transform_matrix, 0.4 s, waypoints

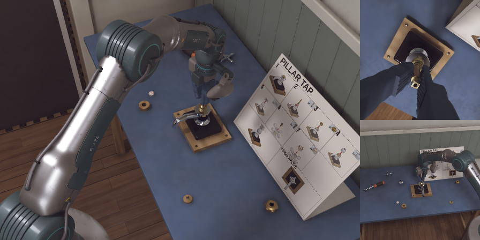R 692 134 972, -1 1 -100, -9 -100 0, 12. Base. Camera -28 -489 2000, 45 46 -77, 71 -71 -1
matrix: 0.996 -0.088 -0.010 0.692 -0.088 -0.996 0.005 0.134 -0.011 -0.004 -1.000 0.972; gripper: 0.012
base: 0.000 0.000 0.000

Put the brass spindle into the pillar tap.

matrix: 0.997 -0.080 -0.014 0.692 -0.080 -0.997 0.000 0.134 -0.014 0.001 -1.000 0.968; gripper: 0.000
